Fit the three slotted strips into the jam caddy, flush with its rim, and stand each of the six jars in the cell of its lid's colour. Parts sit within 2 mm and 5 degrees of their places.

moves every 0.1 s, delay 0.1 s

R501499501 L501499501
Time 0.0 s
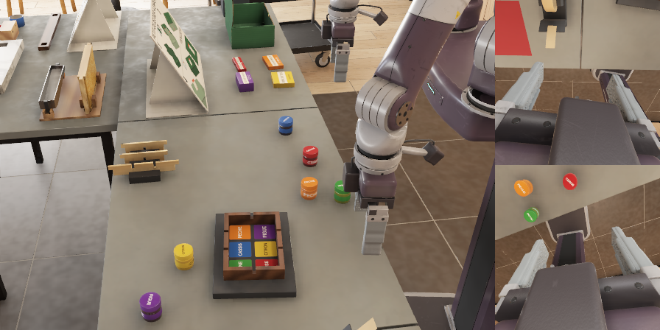C535 R553657574501600500505500600094e580535577 L545656430501600501505499600094e582549460

B503499496
B512496486
B524491473
B536487459
B546483448
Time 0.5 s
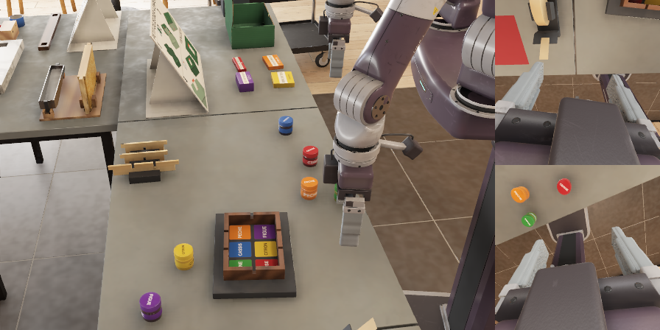C535 R550656580500600501510499599094e577535581 L534656437500600501510499599094e574549464

B553479440
B558477434
B560476431
B559477432
B555478436
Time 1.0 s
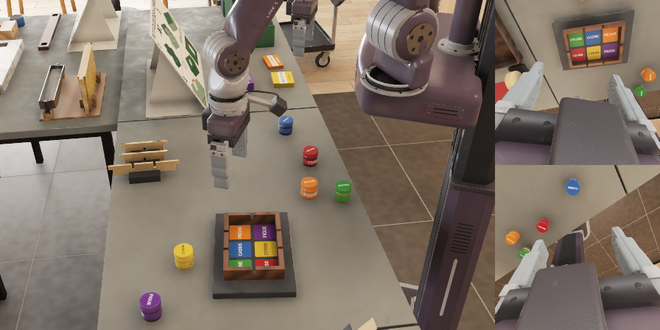C535 R535657610501600500531500595094e562535606 L489656472501600501531499595094e533549492

B550480442
B542484452
B531489464
B519493477
hold
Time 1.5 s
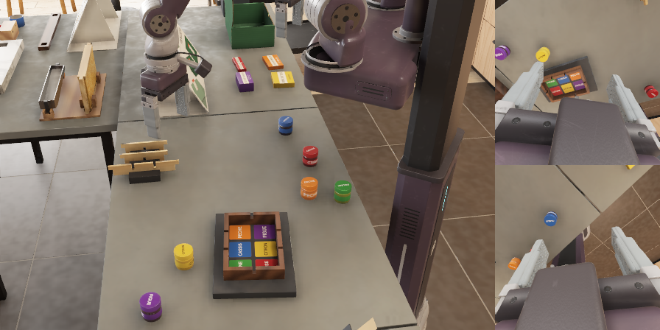C535 R528657641501600499549500587094e554535629 L455656515501600500549499587094e503548523

hold
hold
hold
hold
hold
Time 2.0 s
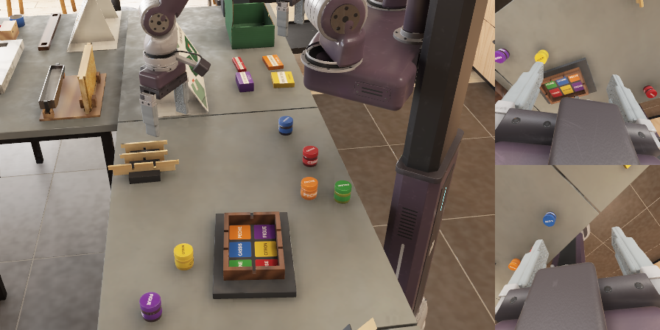C535 R528657640501600500550500587094e553535631 L455656516501600501550499587094e501549526

R501500501
hold
hold
hold
L496505508500497500460
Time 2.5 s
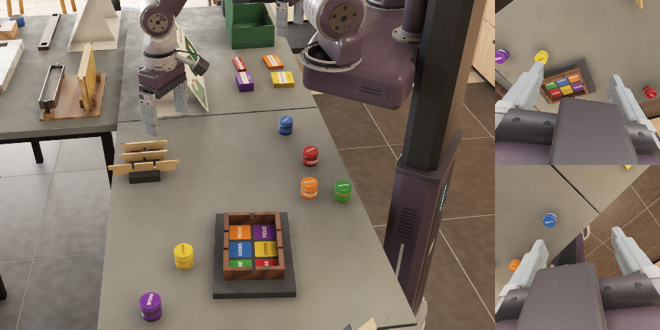C535 R528657641501600500550500587094e553535631 L455656516501600500550499587094e501549526

L490512517500493500460
L485519525500490500460
L481523531500487501476
L479526534500486501500
L479527536501485501500
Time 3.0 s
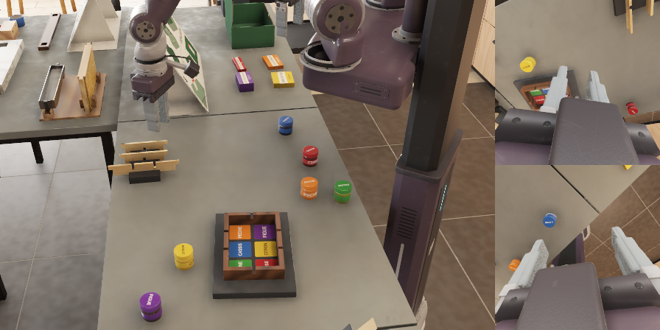C535 R528657641501600500550500587094e553535631 L447666527501600500535500594030e494555530

L479527536501485501500
L479527535501485501500
L479527535500485501500
L479528535500485501500
L479531534501486502500
